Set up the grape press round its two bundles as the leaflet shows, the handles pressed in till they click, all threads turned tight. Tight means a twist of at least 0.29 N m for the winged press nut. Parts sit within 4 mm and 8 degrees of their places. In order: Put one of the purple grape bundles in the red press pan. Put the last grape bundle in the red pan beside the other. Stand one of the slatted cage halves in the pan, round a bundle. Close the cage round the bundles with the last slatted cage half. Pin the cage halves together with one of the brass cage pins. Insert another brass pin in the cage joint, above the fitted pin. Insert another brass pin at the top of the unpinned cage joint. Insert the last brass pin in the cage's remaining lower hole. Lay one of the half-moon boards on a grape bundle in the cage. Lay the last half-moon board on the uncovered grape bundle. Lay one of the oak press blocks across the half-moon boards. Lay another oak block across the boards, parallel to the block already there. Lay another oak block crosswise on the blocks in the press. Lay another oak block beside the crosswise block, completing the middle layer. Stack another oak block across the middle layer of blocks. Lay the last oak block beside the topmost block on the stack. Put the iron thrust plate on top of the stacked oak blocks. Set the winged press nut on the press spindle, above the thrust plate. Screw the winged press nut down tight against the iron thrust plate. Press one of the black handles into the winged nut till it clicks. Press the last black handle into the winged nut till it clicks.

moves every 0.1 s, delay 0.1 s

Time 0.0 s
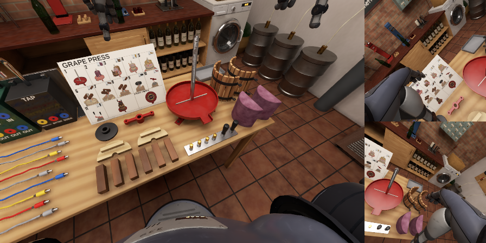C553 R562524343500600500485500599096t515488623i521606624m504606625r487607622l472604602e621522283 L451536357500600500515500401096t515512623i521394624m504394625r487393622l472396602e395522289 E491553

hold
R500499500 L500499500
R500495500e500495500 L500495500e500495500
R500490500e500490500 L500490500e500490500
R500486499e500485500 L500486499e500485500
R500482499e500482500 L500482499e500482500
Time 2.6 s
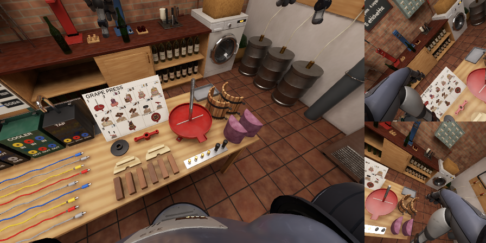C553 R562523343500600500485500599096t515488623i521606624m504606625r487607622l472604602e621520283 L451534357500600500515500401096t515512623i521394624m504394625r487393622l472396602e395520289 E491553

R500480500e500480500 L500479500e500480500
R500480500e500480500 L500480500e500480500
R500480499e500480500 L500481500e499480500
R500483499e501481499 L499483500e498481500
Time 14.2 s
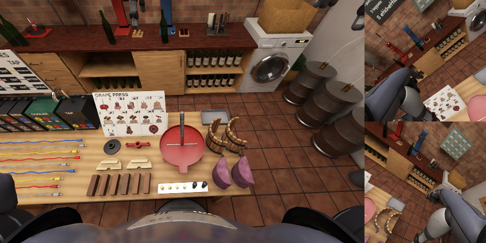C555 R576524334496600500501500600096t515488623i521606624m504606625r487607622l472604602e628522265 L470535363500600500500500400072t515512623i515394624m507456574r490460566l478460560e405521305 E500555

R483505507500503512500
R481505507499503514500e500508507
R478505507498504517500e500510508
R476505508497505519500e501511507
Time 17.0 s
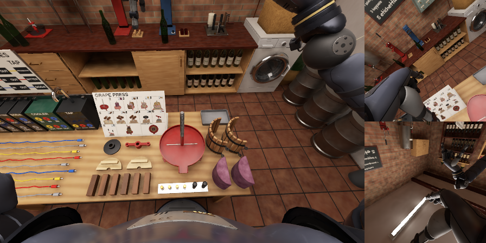C555 R550501355512420559403502523096t515488623i521606624m504606625r487607622l472604602e625570275 L470535363500600500500500400072t515512623i515394624m507456574r490460566l478460560e405521305 E500555

R496580519471483549500e476551500
R491588516471483547500e474551493
R487589509473485547500e473550487
R485589501474488547500e471548482
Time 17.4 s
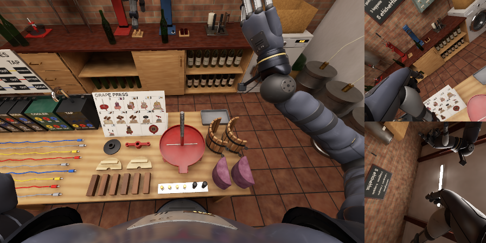C555 R550535363535473590420441513096t515488623i521606624m504606625r487607622l472604602e616591275 L470535363500600500500500400072t515512623i515394624m507456574r490460566l478460560e405521304 E500555

R485587494475492547500e471545476
R485583487476495546500e471541471
R486579481478499545500e471537467
R488574476479503544500e471533464
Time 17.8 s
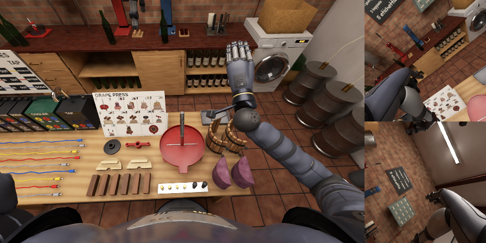C555 R544576362520529593473410534096t515488623i521606624m504606625r487607622l472604602e604611264 L470535363500600500500500400072t515512623i515394624m507456574r490460566l478460560e405521304 E500555

R491569471480506542500e472528462
R494565468482510540500e474523460
R497561466483513537500e475518460
R501557464483516533500e477513460
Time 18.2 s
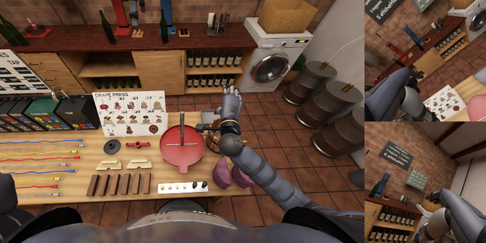C555 R539608349497561579533426558096t515488623i521606624m504606625r487607622l472604602e592623247 L470535363500600500500500400072t515512623i515394624m507456574r490460566l478460560e405521304 E500555

R504553462484518530500e480509461
R506550461485519527500e482505462
R509546461486520524500e484502464
R510541460487521520500e486500467
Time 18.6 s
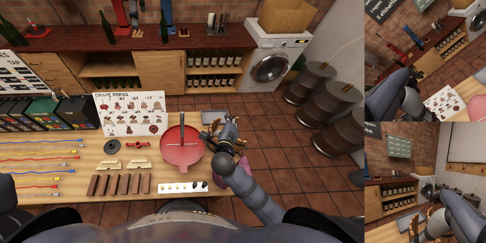C555 R540633332483574566575467557096t515488623i521606624m504606625r487607622l472604602e583627230 L470535363500600500500500400072t515512623i515394624m507456574r490460566l478460560e405521305 E500555

R510537460488521517500e488498470
R510533461489520514500e489497472
R510529463490519512500e490496475
R508525465490517510500e491495478
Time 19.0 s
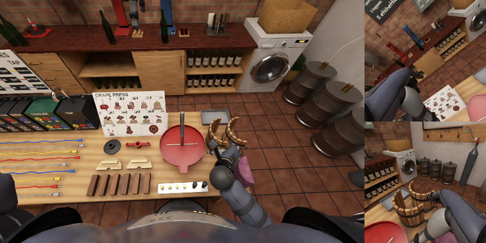C555 R543648316481579559593496536096t515488623i521606624m504606625r487607622l472604602e578626215 L470535363500600500500500400072t515512623i515394624m507456574r490460566l478460560e405521305 E500555

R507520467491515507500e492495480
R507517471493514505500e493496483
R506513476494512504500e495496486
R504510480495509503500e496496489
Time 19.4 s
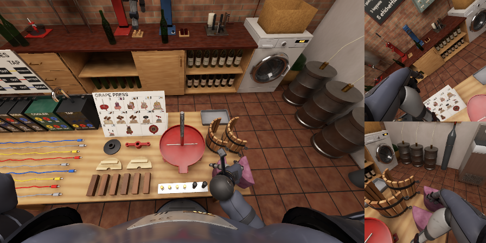C555 R547659299484584552599513508096t515488623i521606624m504606625r487607622l472604602e575624206 L470535363500600500500500400072t515512623i515394624m507456574r490460566l478460560e405521305 E500555

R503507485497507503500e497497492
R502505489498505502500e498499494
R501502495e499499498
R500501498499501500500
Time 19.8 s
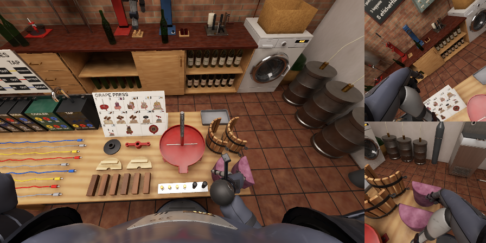C555 R549662292486586549598518496096t515488623i521606624m504606625r487607622l472604602e574623202 L470535363500600500500500400072t515512623i515394624m507456574r490460566l478460560e405521305 E500555

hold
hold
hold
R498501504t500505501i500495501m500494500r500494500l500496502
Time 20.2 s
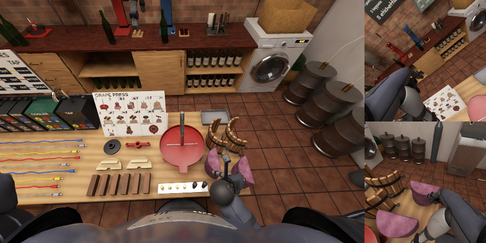C555 R549663292487586548598518495096t515488623i521606624m504606625r487607622l472604602e573623202 L470535363500600500500500400072t515512623i515394624m507456574r490460566l478460560e405521305 E500555

R496502508t500512501i500488501m500488500r500488500l500491505
R492503515499499500500t500508501i500493501m500488500r500488500
R488504521497498500500t500506500i500496500m500495500r500495500l501494503
R486504525494497500500t500503500i500498500r500497500
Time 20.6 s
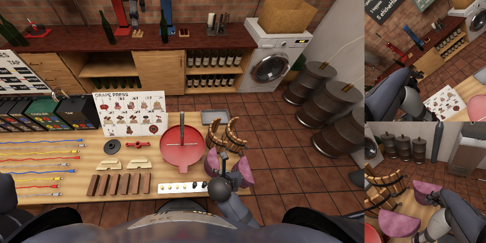C555 R547664295487587548598518496083t515498624i521596626m504596625r488596622l472597606e570625206 L470535363500600500500500400072t515512623i515394624m507456574r490460566l478460560e405521305 E500555

R486503524493496500500t500515501i500492501m500497500e486512531
R488502517495497500500t500503500i500499500m500499500e491508524
R491501508497498500500t500512500i500495500m500495500
R496500503t500494499i500501499m500499500
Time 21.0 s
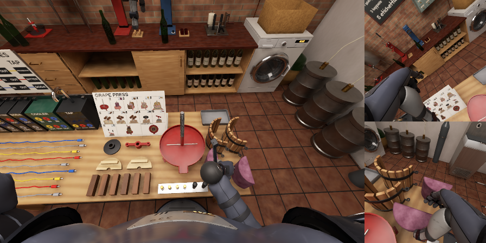C555 R541665304485590540598517499070t515507625i521591626m504593625r488593622l473594607e565629217 L470535363500600500500500400072t515512623i515394624m507456574r490460566l478460560e405521304 E500555

R499500500
Rm500502500
Rt500497500m500501500
R500501500
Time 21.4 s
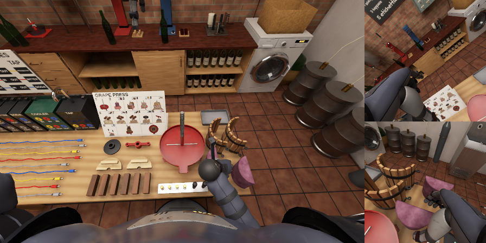C555 R540666305484591539598517499075t515502624i521592625m504592625r488593622l473594607e563630219 L470535363500600500500500400072t515512623i515394624m507456574r490460566l478460560e405521305 E500555

R499504500
R498508500500501501500
R498513501
R499517501500501500500
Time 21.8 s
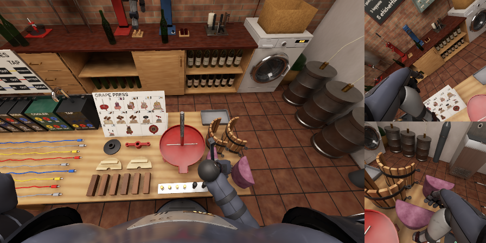C555 R540667305484591539598518499076t515501624i521592625m504592625r488593622l473594607e563630218 L470535363500600500500500400072t515512623i515394624m507456574r490460566l478460560e405521304 E500555

R499519500
R500518500t500504500i500495500m500496500r500496500l500496501
R500514500t500505500i500494500m500495500r500495500l500496502e506500503
R500510499t500505500i500494500m500495500r500495500l500496501e510500506
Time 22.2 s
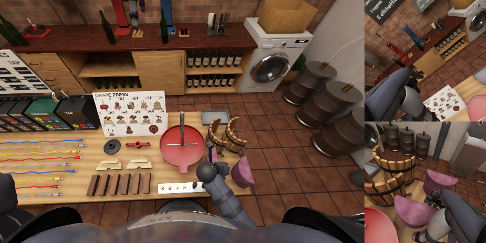C555 R539675306484591539598518498074t515502624i521591625m504591625r488592622l473593608e562630218 L470535363500600500500500400072t515512623i515394624m507456574r490460566l478460560e405521304 E500555

R501505500t500505500i500494500m500495500r500495500l500493501e510500506
Rt500505500i500494500m500495500r500495500e508500505
R500500500t500504500i500495500m500495500r500495500l500495500
Rt500504500i500495500m500495500r499500500l500501500
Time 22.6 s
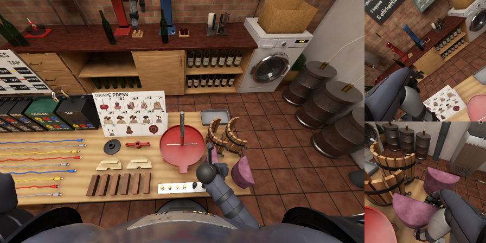C555 R539678305485591539598518498060t515509624i521582625m504585625r488586622l473585609e566630220 L470535363500600500500500400072t515512623i515394624m507456574r490460566l478460560e405521305 E500555

Rt500504500i500495500m500495500r500501500
Rt500504500i500501500m500501500
Rt500507500i500497500m500498500r500499500
Rt501521497i500489499m500494499r500497500
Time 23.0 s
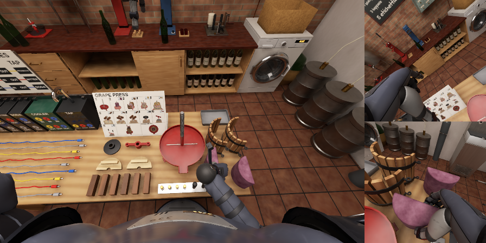C555 R539678305484591539598518498055t515511624i521580625m504582626r487585622l473586609e566630220 L470535363500600500500500400072t515512623i515394624m507456574r490460566l478460560e405521305 E500555

Rt502533493i500481497m500489498r500496500l500499500
Rt503536491i499479496m500488497r500495500
Rt504536490i499477495m500486497r500495500l500499500
Rt504536490l500499500
Rr501495499
Rl500499500
L500501500t500496501i500504501
L499506497t500488502i500511502
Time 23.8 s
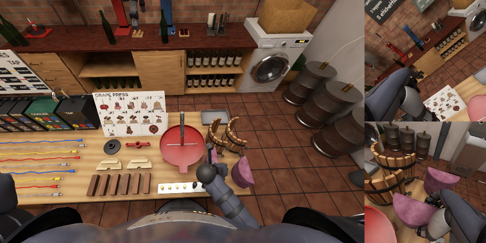C555 R539678305484591539598518498051t514515625i521579625m504581625r488583621l473584609e566630220 L470535363500600500500500400072t515512623i515395624m507456574r490460566l478460560e405521305 E500555

R500498501 L497514494500501499500t500489501i500512501
R501493501500498500500 L495527490500502497500t500489499i500513495
R502485503500495500500 L492538486499503496500t500490494i500511490
R504470504501490500500e518497502 L490546482499503496500t500489487i501513483
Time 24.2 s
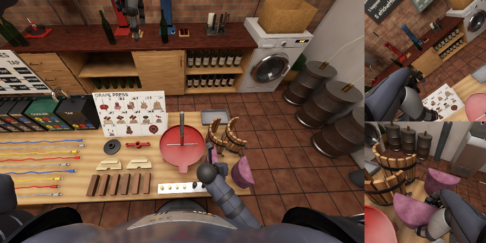C555 R539677306483591538598518501050t516515625i521579625m504581625r488582621l473583609e567630220 L469544360502600500498500400048t515498624i515412623m507456574r490460566l478460560e400526303 E500555

R506455505502485500500e526496504 L490550479499503496500t501489484i501511487
R507450506502482500500e528495507 L490551478499503495500t501490488i501510493
R505451508502482500500e526495512 L491551479499504495500t501487494i501509499
R494460512502481501500 L490552480500504496500i500505500
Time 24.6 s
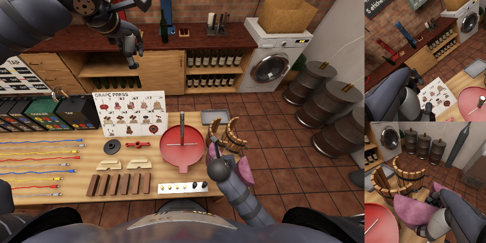C555 R542659308475590535596518523050t516515625i520579625m503581625r488582621l473583609e576628222 L465566351509600498493499400026t517483608i517427608m507456574r490460566l478460560e388539298 E500555

R482472516503481501500 L490552480500503496500t500497499i500504500e476524476
R473481516503481500500 L489552480499503495500
R470486513502481500500 L489552480499504495500t500501500
R469492504502481501500 L490552480499504495500t500497500
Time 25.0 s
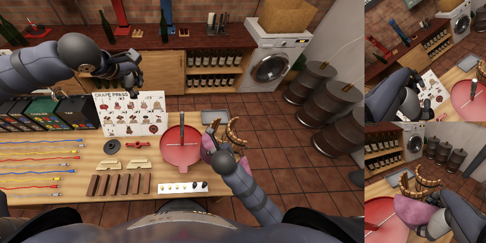C555 R533648314466590528585517550050t516515625i520579625m503581625r488582621l473583609e580628231 L461589342516599497487499401018t517477606i517432608m507456574r490460566l478460560e377550287 E500555

R472496495502481502500t501536489m501487497r500496500l500499500e508497506 L490551479499503496500t500500499i500501500
R475498493502481502500e511495505 L491551479500503496500t500498499i501504499m500500499r500499499l501500499
R478500496502481502500e511496506 L491551479500503495500t500498500i500500499m499500500r500499500l501501500
R480502500502481502500e511496508 L490552479499503495500t500497500i500502499r500500499
